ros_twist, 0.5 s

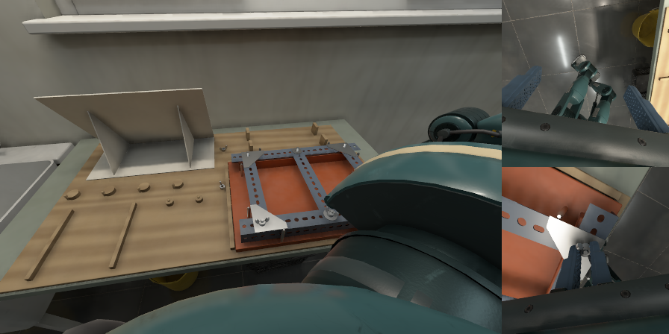R 95 -514 93, -1 -1 -100, -99 -12 1, 14. L 278 366 289, 1 0 -100, 62 -78 1, 110. Base. Head -39 43. Camera 94 -52 481, 57 -46 -68, -63 -78 0

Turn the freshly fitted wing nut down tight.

right_twist: {linear: {x: 0.000, y: 0.000, z: -0.001}, angular: {x: -0.01, y: 0.00, z: -0.66}}
right_gripper: {position: 0.037}
left_twist: {linear: {x: 0.000, y: 0.000, z: 0.000}, angular: {x: 0.00, y: 0.00, z: 0.00}}
left_gripper: {position: 0.110}
cmd_vel: {linear: {x: 0.000, y: 0.000}, angular: {z: 0.000}}
head: {pan: 0.00, tilt: 0.00}
